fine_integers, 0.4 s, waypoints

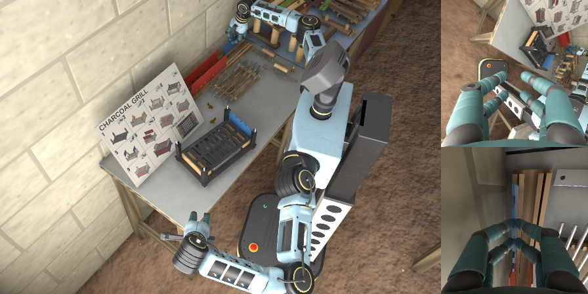R 500 -613 893, 22 -7 -97, -92 32 -23, 0, tips 19 -6 129, 19 6 130, -19 6 130, -19 -6 130. L 302 431 1101, 13 -63 -77, 14 -76 64, 20, tips 19 18 131, 19 -18 131, -19 -18 131, -19 18 131. Base. Camera 141 840 2157, 15 -54 -83, -95 -31 3
49951,-61276,89346,-17343,24319,-2781,0,1870,-560,12940,1857,649,12988,-1857,596,13003,-1857,-626,12967,30202,43122,110067,24391,2330,898,1976,1856,1762,13139,1857,-1834,13110,-1857,-1768,13096,-1857,1766,13098,0,0,0

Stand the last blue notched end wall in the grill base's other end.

49475,-59943,96846,-17672,24310,-2586,0,1866,2133,11015,1857,-3192,9742,-1857,-3261,9678,-1857,3178,9699,30153,43156,110060,24377,2328,895,2010,1856,1758,13142,1857,-1845,13075,-1857,-1795,13105,-1857,1795,13107,7,8,1
